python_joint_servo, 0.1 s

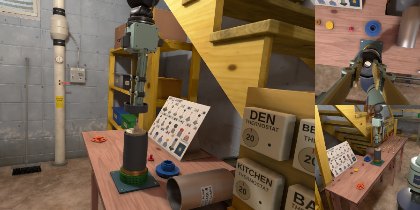R joints 73 7 120 2 52 16, 189 -506 296, 3 0 -100, -100 0 -3, 29. Torso joints 15. Camera -472 -287 386, 90 -41 -15, -40 -91 7
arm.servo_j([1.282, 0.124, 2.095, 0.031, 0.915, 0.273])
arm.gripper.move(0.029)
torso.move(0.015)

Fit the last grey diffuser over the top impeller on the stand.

arm.servo_j([1.289, 0.133, 2.109, 0.000, 0.900, 0.285])
arm.gripper.move(0.020)
